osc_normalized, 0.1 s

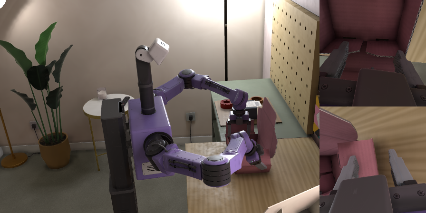R 524 -131 107, 57 33 -75, -10 -88 -47, 58. L 513 164 84, 0 0 -100, -97 25 0, 87. Base. Camera -7 -1486 1063, 7 90 -42, 99 -11 -8

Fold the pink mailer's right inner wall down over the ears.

[0.012, 0.093, -0.039, 0.010, 0.000, 0.000, -0.24, 0.000, 0.000, 0.000, 0.000, 0.000, 0.000, -0.84, 0.000, 0.000, 0.000]
